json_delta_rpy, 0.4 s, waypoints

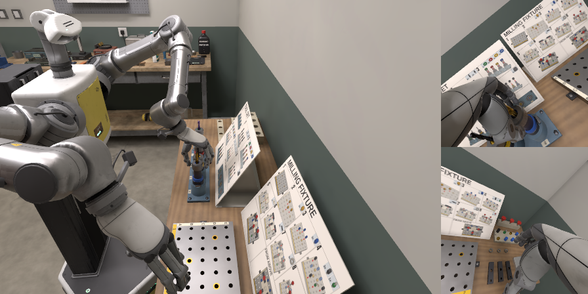R 412 -618 294, 0 0 -100, 81 -59 0, 104, tips 9 -10 133, 25 112 135, 7 113 135, -11 113 131. L 492 -131 157, -1 -1 -100, -99 10 0, 49, tips 13 -18 134, 25 -83 136, 7 -83 136, -11 -83 131. Base. Camera 504 -904 735, 8 83 -55, 100 -10 0

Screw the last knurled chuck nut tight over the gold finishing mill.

{"right": {"position": {"x": 0.2, "y": 0.1, "z": -0.1}, "rotation": {"roll": 0.1, "pitch": 0.0, "yaw": 0.0}}, "left": {"position": {"x": -0.4, "y": 0.6, "z": 0.0}, "rotation": {"roll": 0.4, "pitch": -0.3, "yaw": 53.0}, "thumb": {"thumb_x": -0.3, "thumb_y": 0.4, "thumb_z": -0.1}, "index": {"index_x": 0.0, "index_y": 0.5, "index_z": 0.0}, "middle": {"middle_x": 0.0, "middle_y": 0.6, "middle_z": 0.0}, "ring": {"ring_x": 0.0, "ring_y": 0.2, "ring_z": -0.1}}, "base": {"forward": 0.0, "left": -0.1, "turn_left": 0.0}}
